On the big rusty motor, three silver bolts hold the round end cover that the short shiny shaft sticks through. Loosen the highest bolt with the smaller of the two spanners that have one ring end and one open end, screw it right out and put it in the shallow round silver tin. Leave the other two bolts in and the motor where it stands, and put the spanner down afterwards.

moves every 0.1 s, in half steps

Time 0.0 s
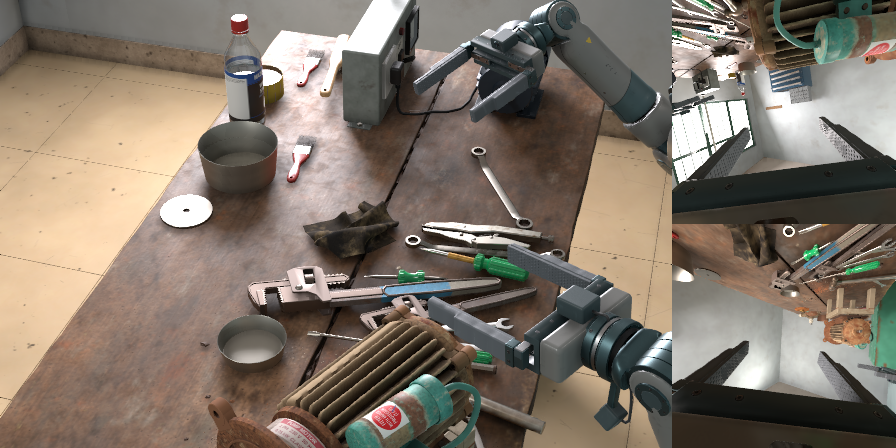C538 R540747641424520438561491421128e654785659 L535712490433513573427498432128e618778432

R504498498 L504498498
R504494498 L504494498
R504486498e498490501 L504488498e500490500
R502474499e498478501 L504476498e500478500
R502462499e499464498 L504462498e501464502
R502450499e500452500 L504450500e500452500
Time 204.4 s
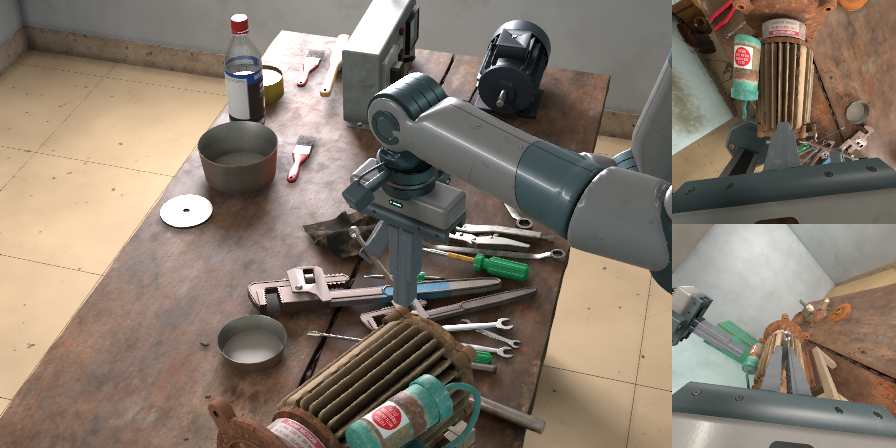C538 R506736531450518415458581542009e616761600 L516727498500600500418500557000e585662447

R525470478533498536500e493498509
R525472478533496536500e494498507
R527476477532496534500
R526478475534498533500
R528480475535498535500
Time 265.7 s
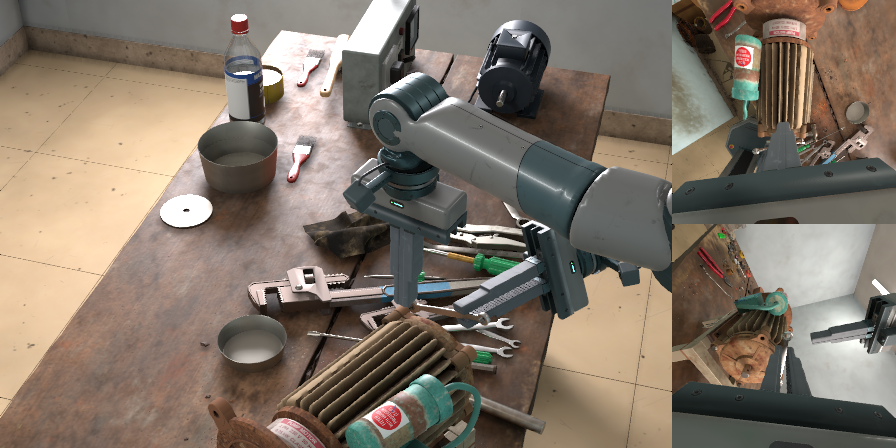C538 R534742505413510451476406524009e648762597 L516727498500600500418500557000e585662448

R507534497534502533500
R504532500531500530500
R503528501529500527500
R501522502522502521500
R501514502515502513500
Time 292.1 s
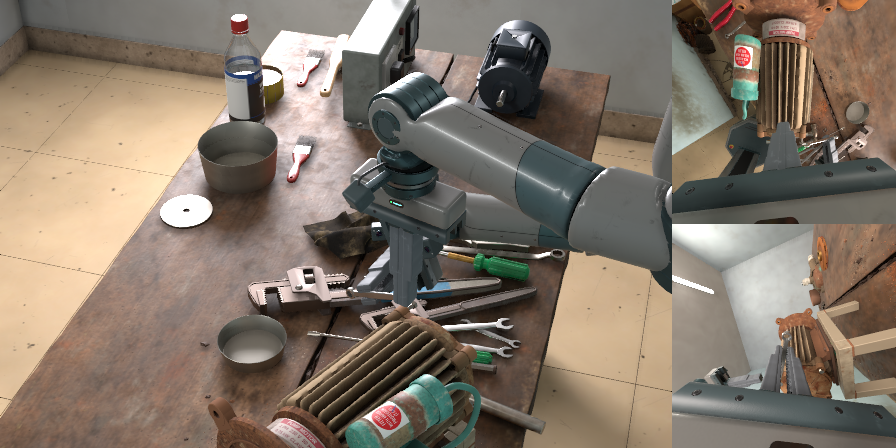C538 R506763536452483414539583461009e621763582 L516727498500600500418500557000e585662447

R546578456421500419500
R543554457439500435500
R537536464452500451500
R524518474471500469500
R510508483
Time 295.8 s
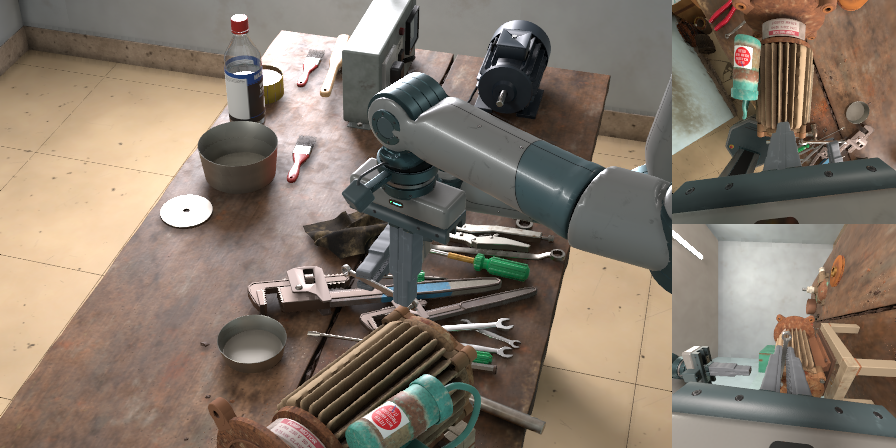C538 R504752535455497411508599493009e619763591 L516727498500600500418500557000e585662447

R507458495530498535500
R508460494530498535500
R509460492530498535500
R511460491532498534500
R513460490532498534500
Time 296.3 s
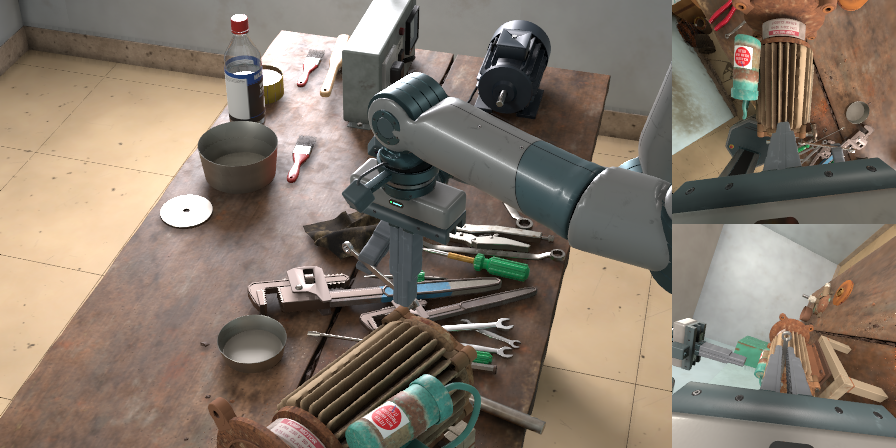C538 R504744535454508411483597517009e617762596 L516727498500600500418500557000e585662447

R516462487532498534500
R518464486532498534500
R520466485532498534500e492498508
R520466485532498534500
R521468482532498534500
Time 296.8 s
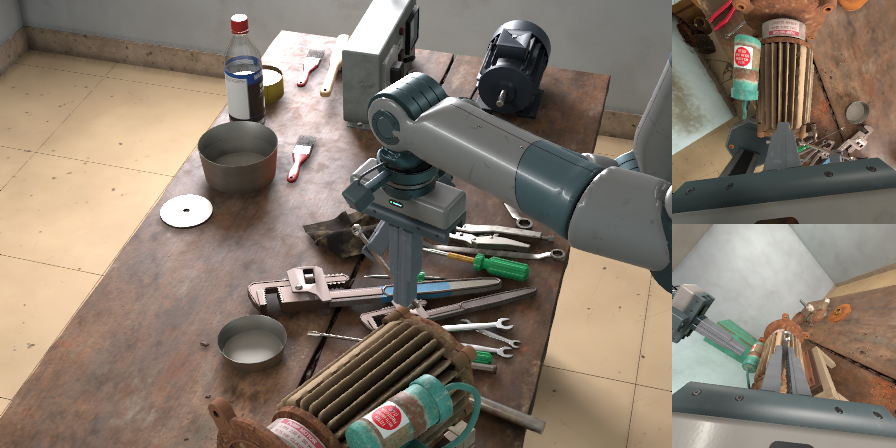C538 R507736532450519415457580542009e616762599 L516727498500600500418500557000e585662447

R522470481532498534500
R524472481532498534500
R526474480532498534500
R527476477532498534500
R527478477532498534500e502500495
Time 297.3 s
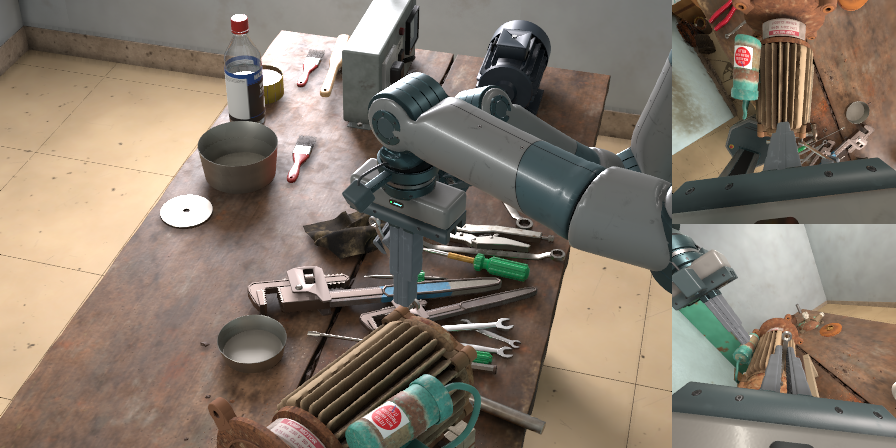C538 R511731528445526421440554559009e616762601 L516727498500600500418500557000e585662447

R528480475532498534500
R528482475532498534500
R530486474533498536500
R530488474533498536500
R530490474532498534500
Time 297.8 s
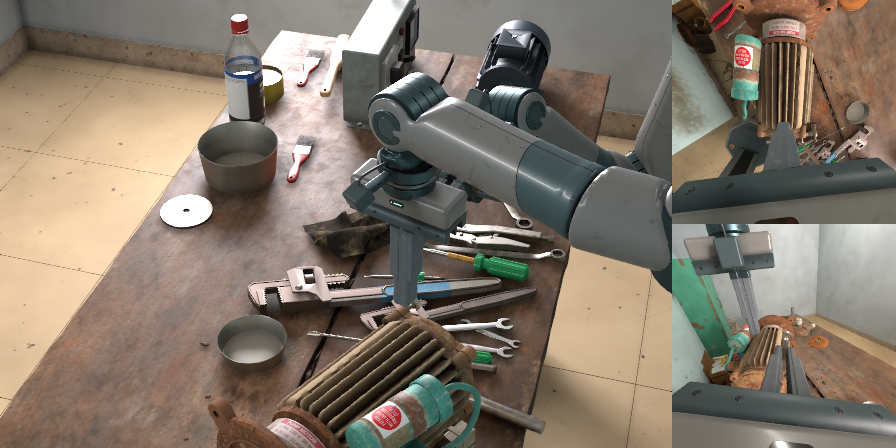C538 R517728523437529428430520569009e619762599 L516727498500600500418500557000e585662447

R530494474534498533500
R530496474534498533500
R530498474535498535500
R530502474533498536500e528506484
R530504474533500536500e532506484
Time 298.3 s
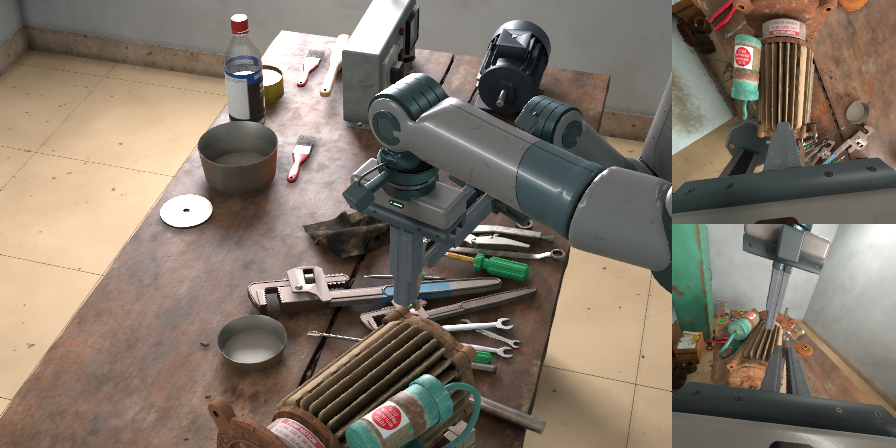C538 R522727518430530435429485569009e623763597 L516727498500600500418500557000e585662447

R528506475535500535500e533504486
R528510475535500535500e534502492
R526512475534498533500e533500495
R526514475534498533500
R525518478534498533500
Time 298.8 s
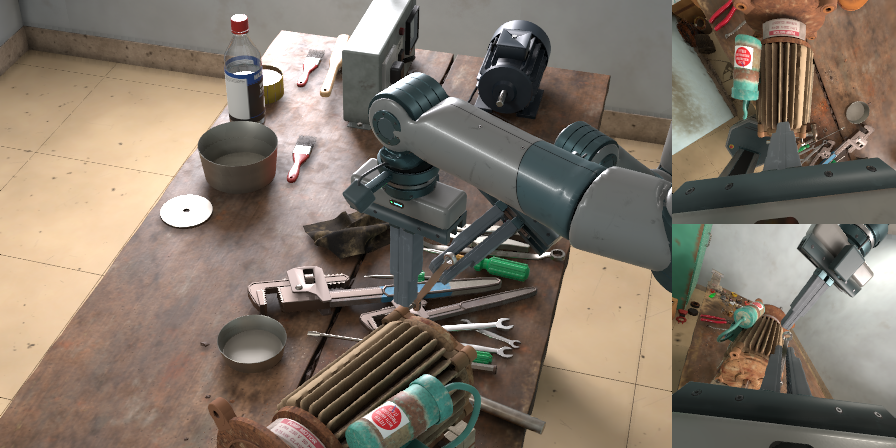C538 R527730512422526442438451561009e632763595 L516727498500600500418500557000e585662448

R525520478535498535500
R524522479535498535500
R522524481535500535500
R521526482534500533500
R519528483534500533500
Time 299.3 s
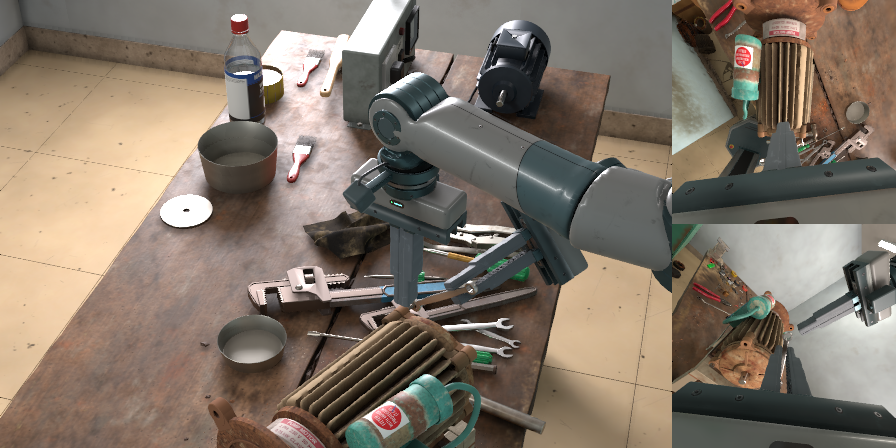C538 R532735508417519448455424546009e642763595 L516727498500600500418500557000e585662448

R518530486534500533500
R516530487535500535500
R513532490537500534500
R511532491537500534500
R510534493536500532500
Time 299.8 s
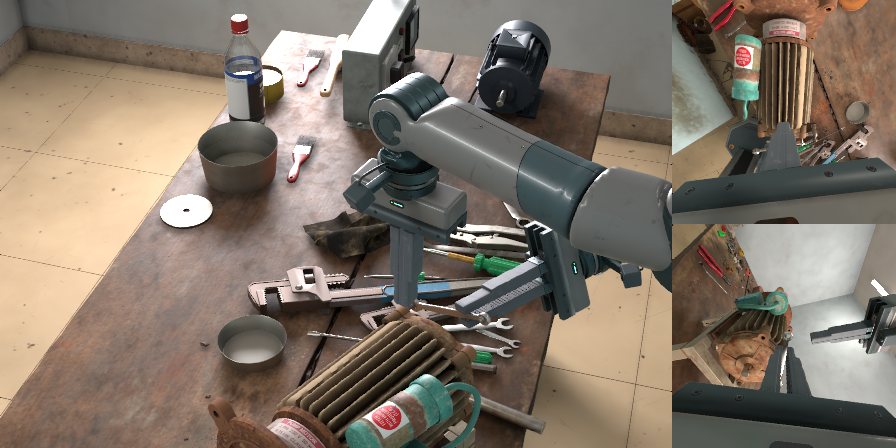C538 R535742505413509452477406524009e650762596 L516727498500600500418500557000e585662448

R507534497535500535500
R506534498535500535500
R504534500535500535500
R501530502531502530500
R501526502526502526500
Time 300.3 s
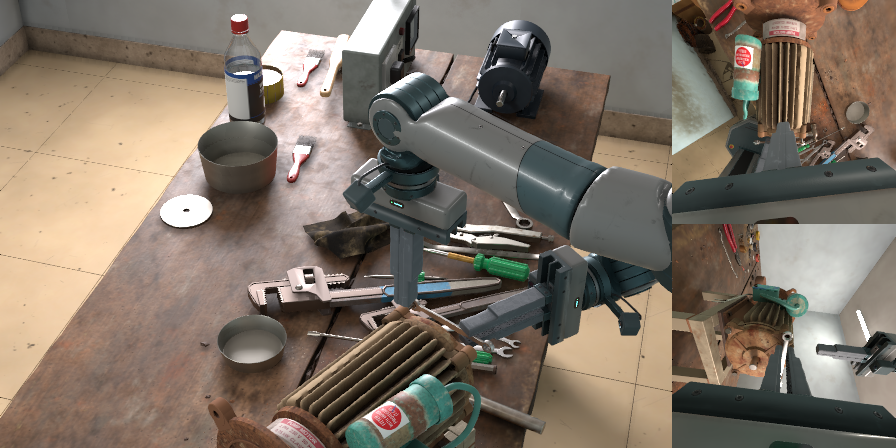C538 R536748504412500453499400502009e659760592 L516727498500600500418500557000e585662448

R501520502522500521500
R501514502516500517500
R501508502
hold
hold
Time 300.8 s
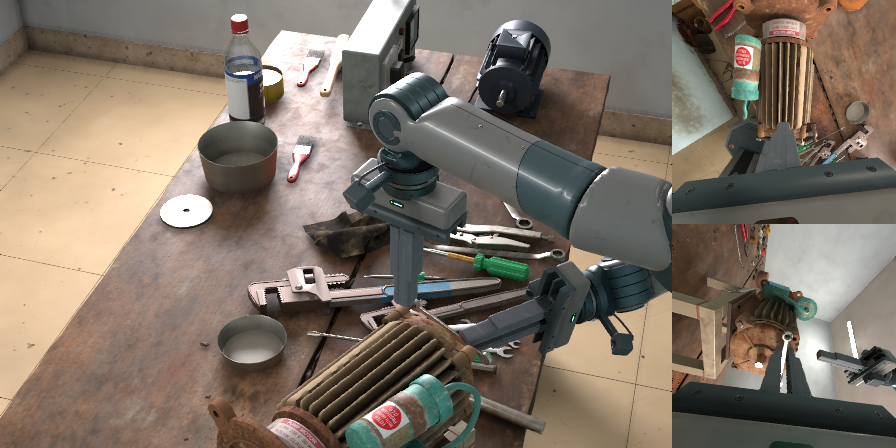C538 R535753505412495452512401489009e664759586 L516727498500600500418500557000e585662448

hold
hold
R503492501496502495500
R503486501492502491500
R503486501492500491500
hold
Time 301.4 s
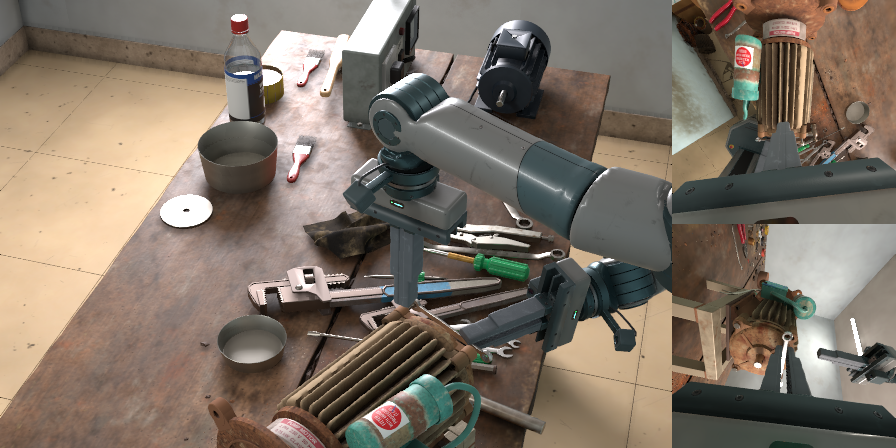C538 R535752505412497453508401492009e662760589 L516727498500600500418500557000e585662448

hold
hold
hold
R504496498497502499500
R505494496494500496500
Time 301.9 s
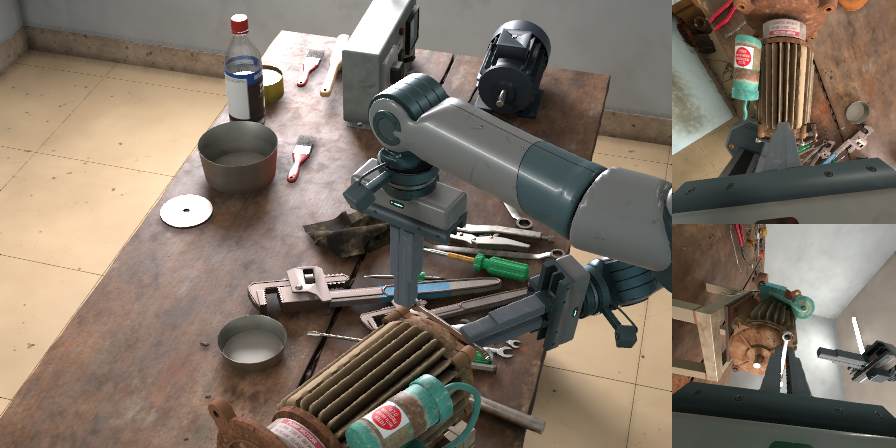C538 R536751505412497453506400494009e661760590 L516727498500600500418500557000e585662448

R508494494
R509498492
R511500491
R511500491
R513502490
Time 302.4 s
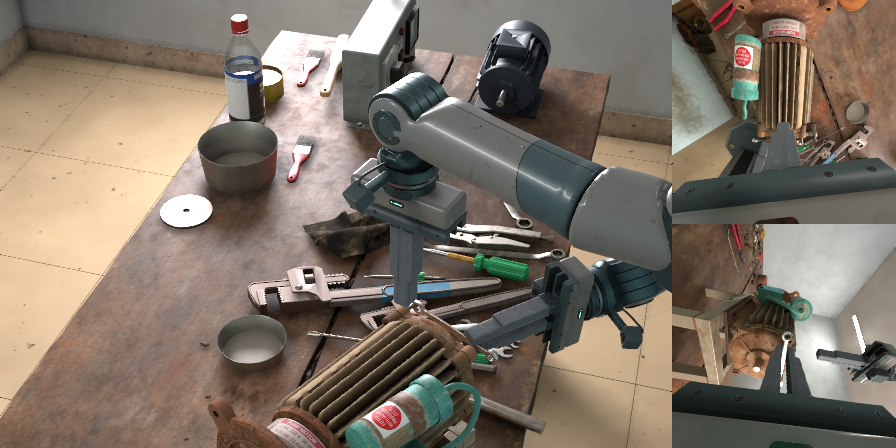C538 R537751503412498453505400496009e662760589 L516727498500600500418500557000e585662448

R513504490
R510504493
hold
hold
hold
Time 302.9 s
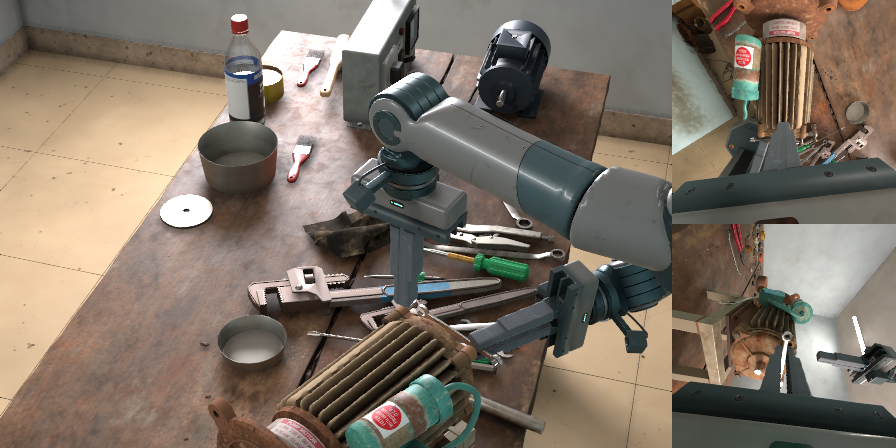C538 R538752502412498453505400496009e664759587 L516727498500600500418500557000e585662448

R513500505505500496500
R523500514505500491500
R521496532499496483500
R507492547487490475500
R493488553478484470500
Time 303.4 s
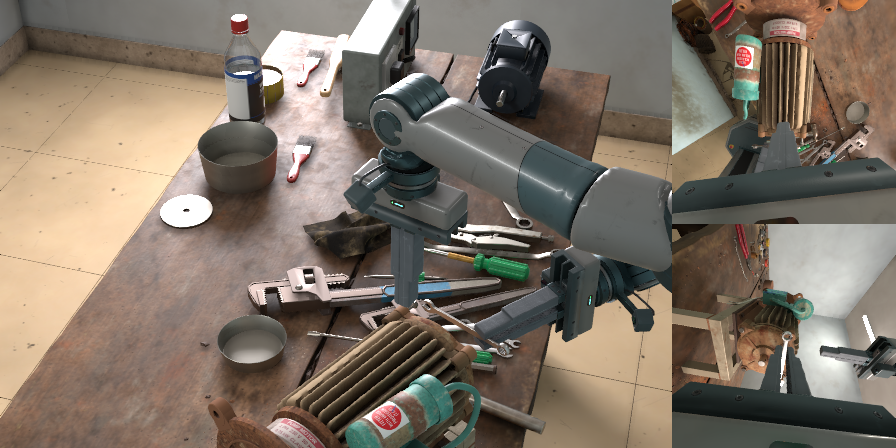C538 R541751507414506450494400498009e659760599 L516726497500600500418500557000e585662448

R483486556475482467500
R478484555476480465500
R481484556477482462500
R483482556478482459500
R485482557480482459500
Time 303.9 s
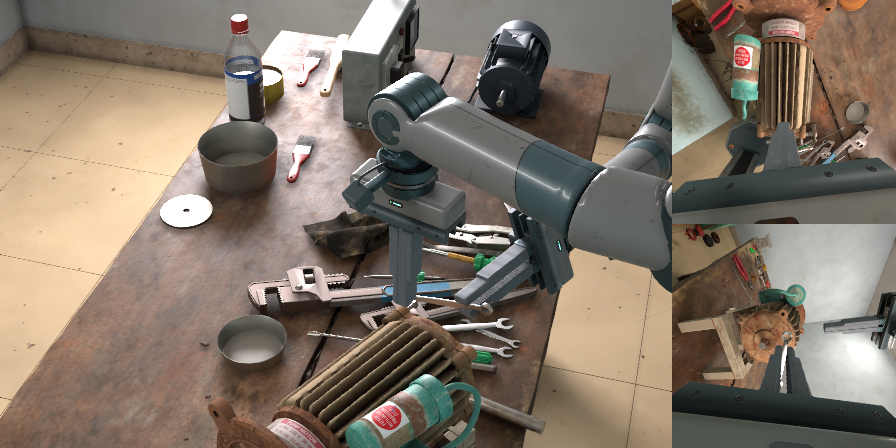C538 R536749518423517438469406512009e636755629 L516727498500600500418500557000e585662448

R485484555480480459500
R484490553480482459500
R485500541482488458500
R487508530485494456500
R490514517489500455500
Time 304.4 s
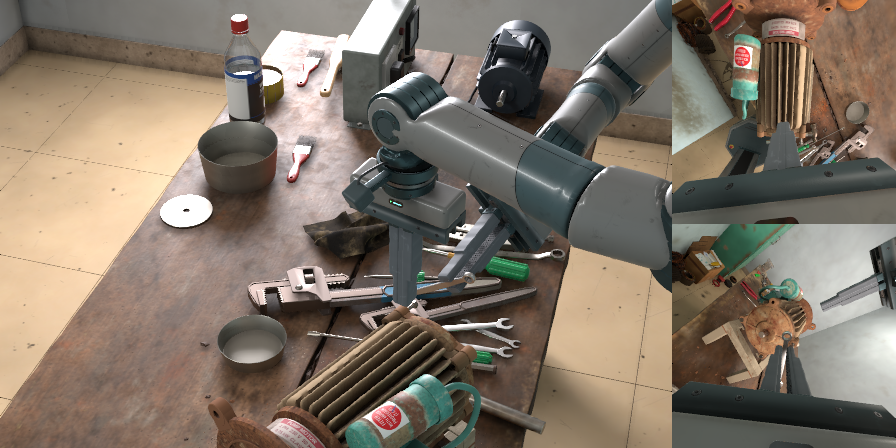C538 R532749529439531427438424520009e616740651 L516727498500600500418500557000e585662447

R490518513490502452500
R491522510490504452500
R490526511490504452500
R491526510490504452500
R491526510492504451500
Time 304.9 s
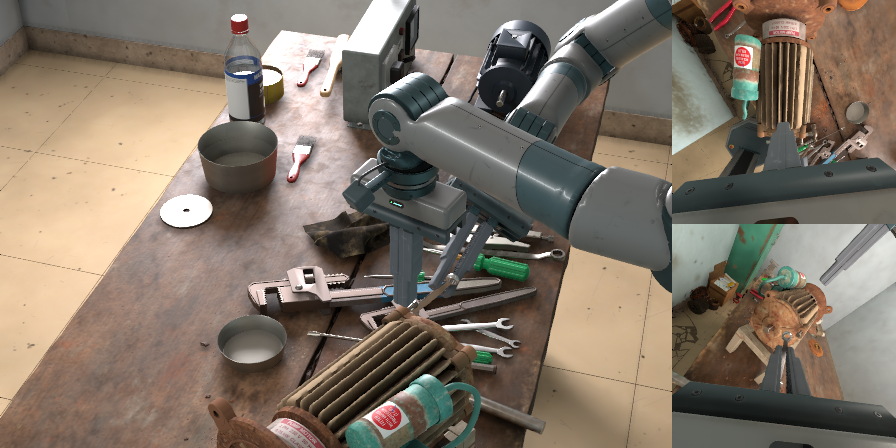C538 R530753531449543426418449526009e604732656 L516727498500600500418500557000e585662447

R492524508492504451500
R492524508492504451500
R492524508490504452500
R492524508490504452500
R492522508490504452500e449462507
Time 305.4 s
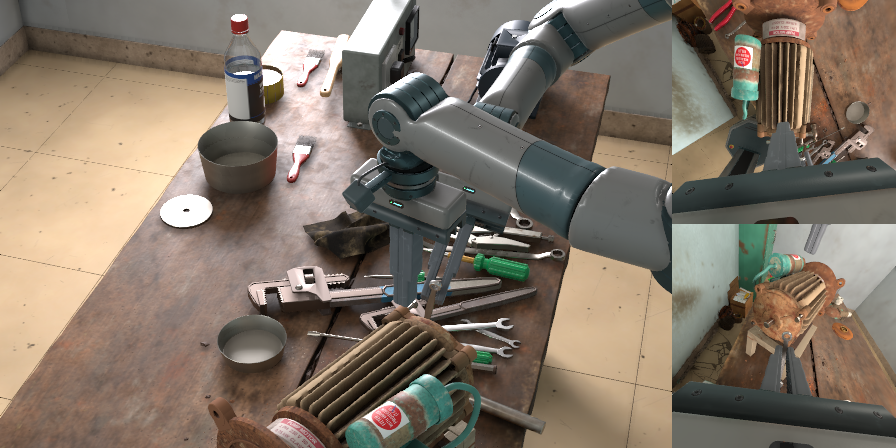C538 R527760533466555423406486532009e593724659 L516727498500600500418500557000e585662447

R494522507492502451500e451466502
R496520506492502451500e456470499
R498520505490502452500
R500520504490504452500
R502520504490504452500
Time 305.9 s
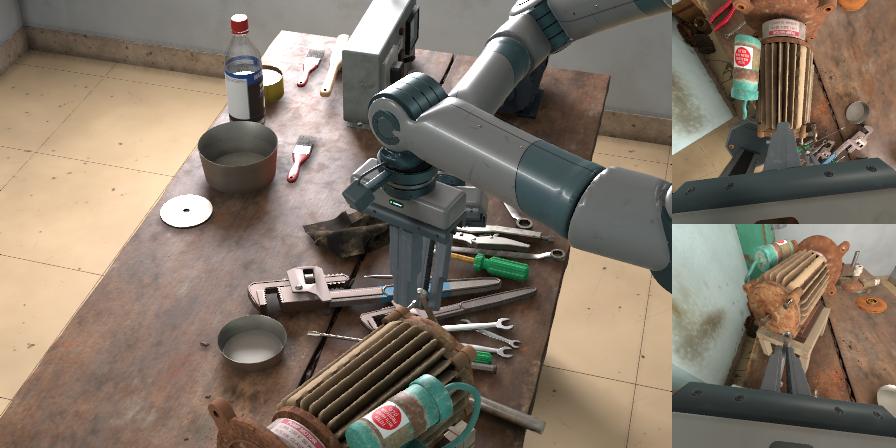C538 R526765534485558420408522534009e584718659 L516727498500600500418500557000e585662447

R503516501490504452500
R506516499490504452500
R508516499492504451500
R508516499493506453500
R507518497497516458500
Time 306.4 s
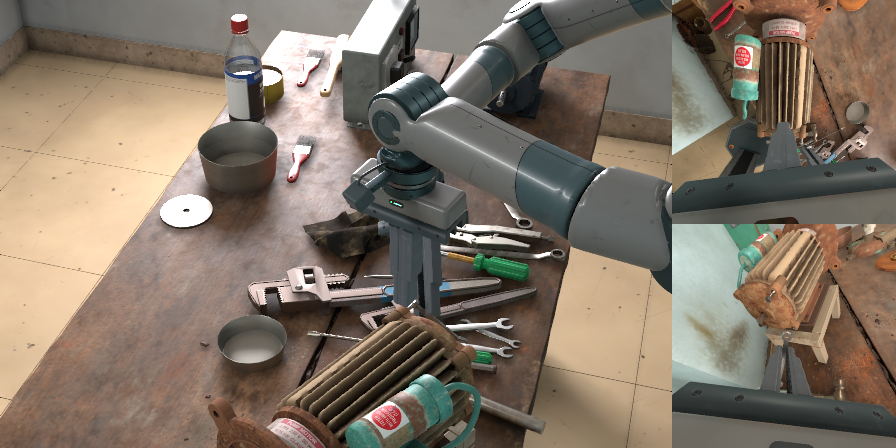C538 R527769534502555417423554534009e581720655 L516727498500600500418500557000e585662447

R506522498502526464500
R506522498506534469500
R507524497510538472500
R511524495511540471500
R512524493511540471500
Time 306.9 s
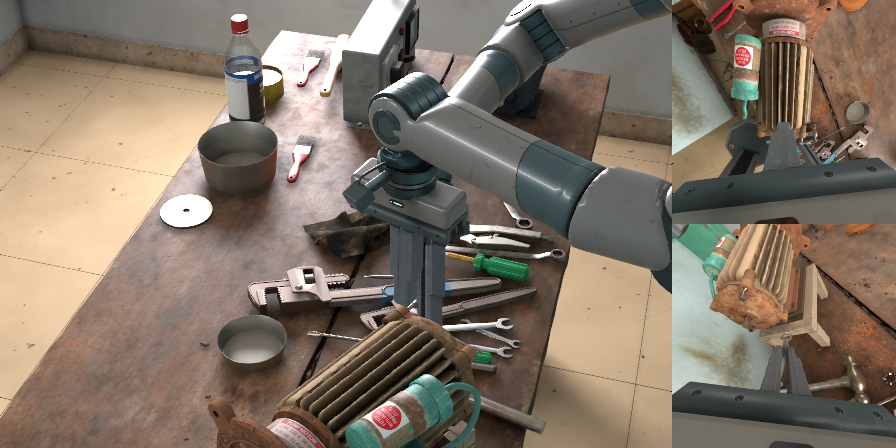C538 R527774534494560420449567554009e582720655 L516727498500600500418500557000e585662447

R514524492510540472500
R518524490510540472500
R521522489510540472500
R523520488511540471500
R524522490511540471500
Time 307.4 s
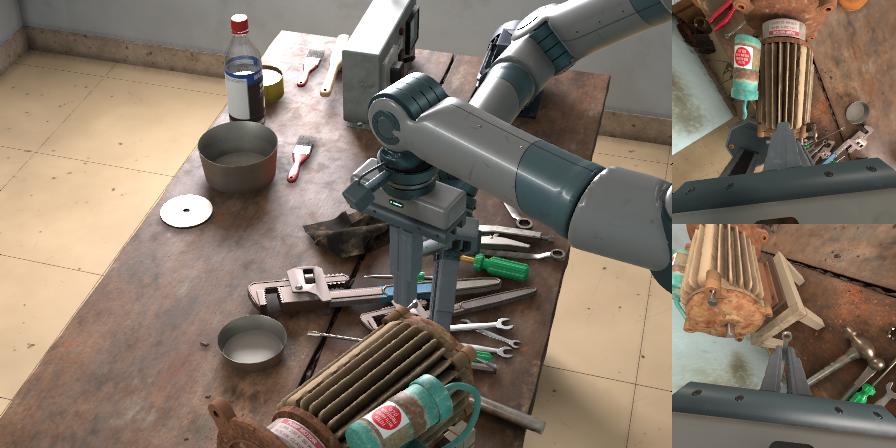C538 R531780532486568428481570569009e585725653 L516727498500600500418500557000e585662447

R524524490511540471500
R524524490511540471500
R524522490510538472500
R526522489511538471500
R528524488511540471500
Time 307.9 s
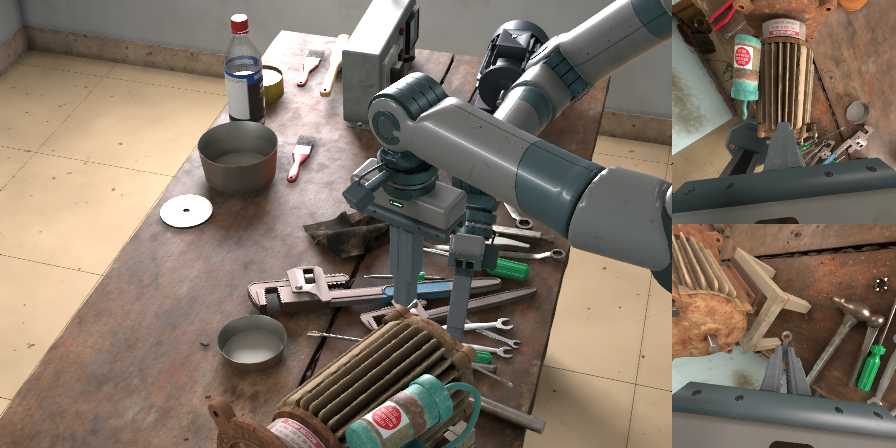C538 R536785530483577438517564575009e591734646 L516727498500600500418500557000e585662447

R528522488512540473500
R526524491512540473500
R526522491510540472500
R528522490510538472500
R528522490511538471500
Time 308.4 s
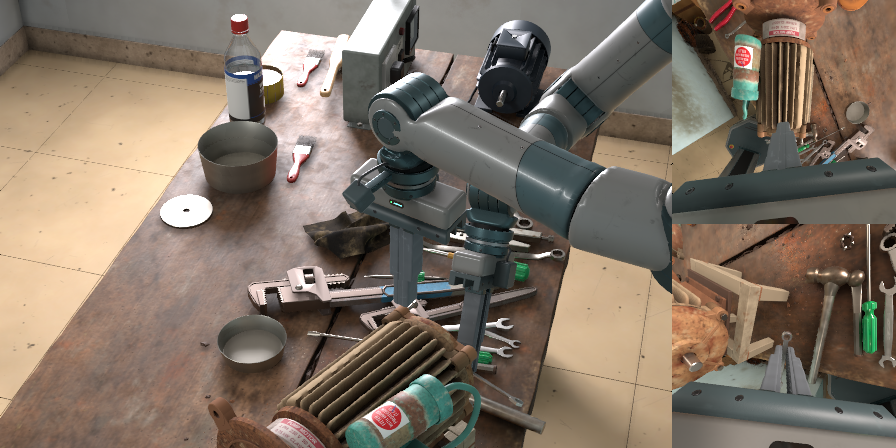C538 R541790528483585450550552570009e596744635 L516727498500600500418500557000e585662447

R528522490511538471500
R528524488511540471500
R528524488511540471500
R526524489512540473500
R521524489512540473500
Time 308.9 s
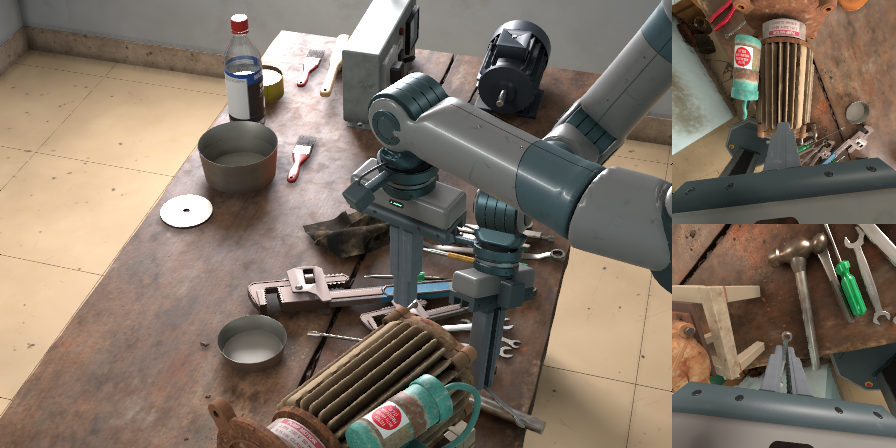C538 R546795526488591460575535557009e599751623 L516727498500600500418500557000e585662447

R519528488511538471500
R515534485510538472500
R507546482510538472500
R499556478511540471500
R491562475511540471500
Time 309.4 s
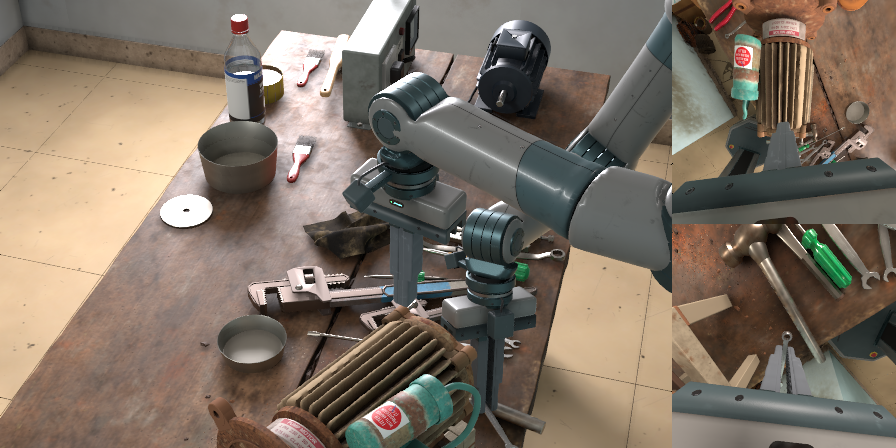C538 R547805522499595470594511532009e601756609 L516727498500600500418500557000e585662447

R488562477510538474500
R490550482508526483500
R494536492
R499524498
R502518499
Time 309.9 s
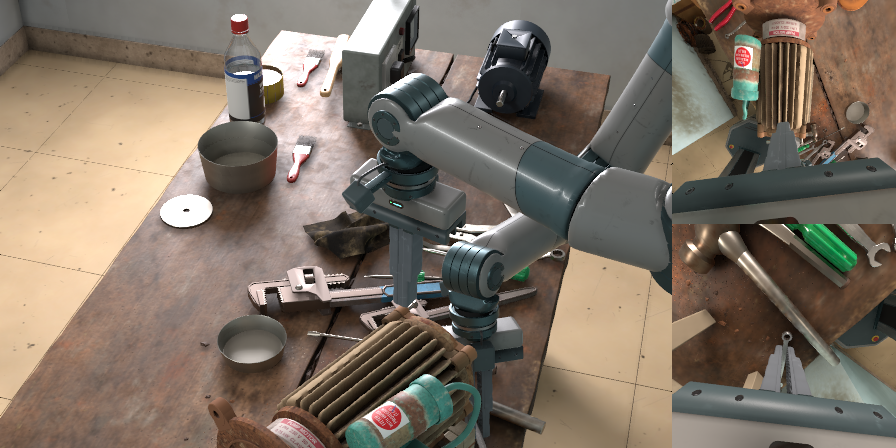C538 R545814520505596474598500518009e600758599 L516727498500600500418500557000e585662447

hold
hold
R502500499
hold
hold
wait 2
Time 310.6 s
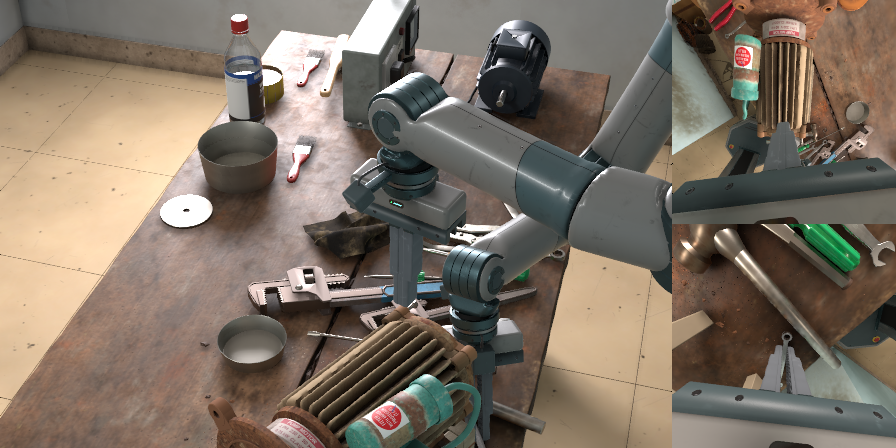C538 R545816520505596474598500518009e601758599 L516727498500600500418500557000e585662447

R502500499500500500517
hold
hold
hold
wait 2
R505470502
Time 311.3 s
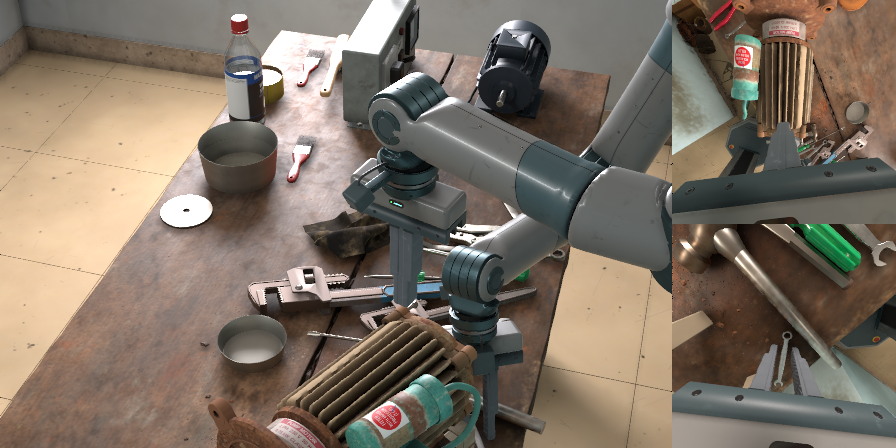C538 R545816520505596474598500518026e601758599 L516727498500600500418500557000e585662447

R507442506500500500503
R502422514498492505500
R494422520496484511500e477488536
R482426528493474518500
R472430532491466524500
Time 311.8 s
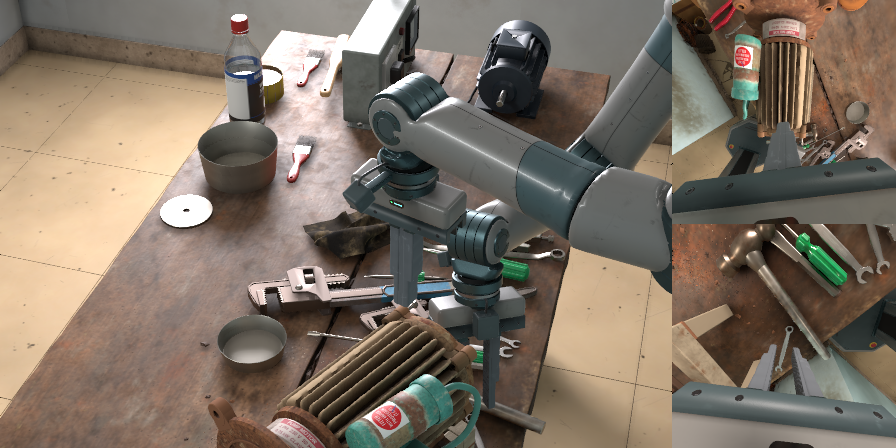C538 R544802523501596471596508527029e598756605 L516727498500600500418500557000e585662447

R467432534489462524500
R465434535490460526500
R467434534488460527500
R467434534488460527500
R468432536488462527500
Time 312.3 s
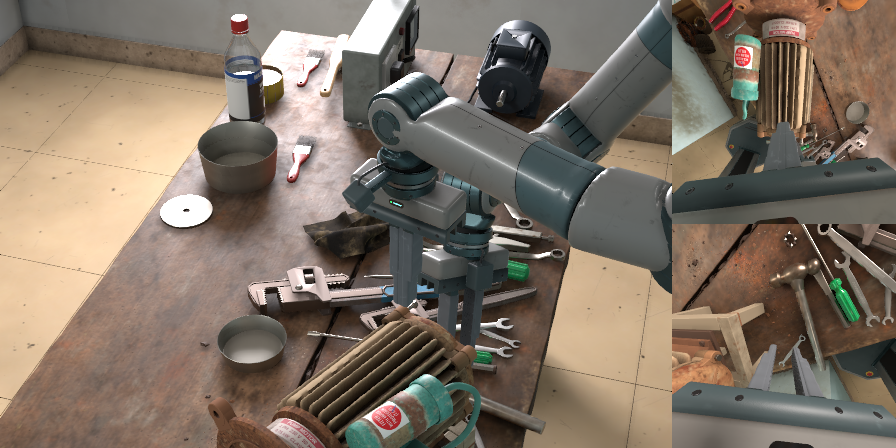C538 R536788531492592462581528552029e593750619 L516727498500600500418500557000e585662447

R468432536488462527500
R469432535488460527500
R468432531489460529500
R468432527489460529500
R472432521489460529500
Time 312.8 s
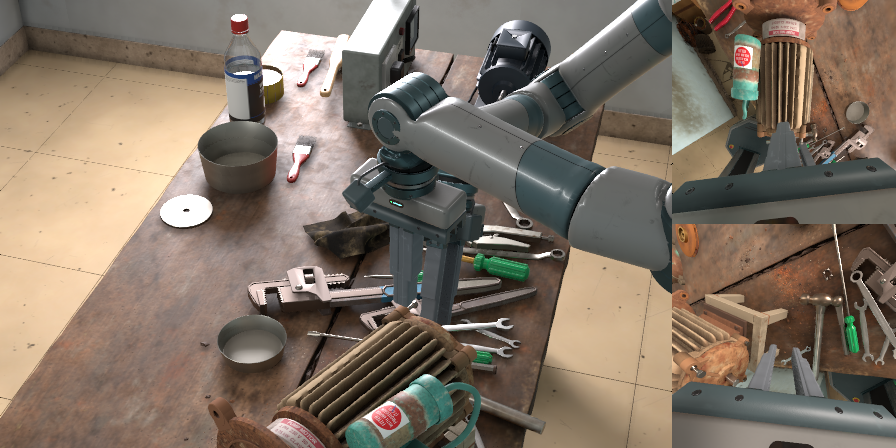C538 R529774538486586451555548568029e588741634 L516727498500600500418500557000e585662447

R479438511488462527500
R486444502490462526500
R491452493490462526500
R493460490489460529500
R496464486489460529500
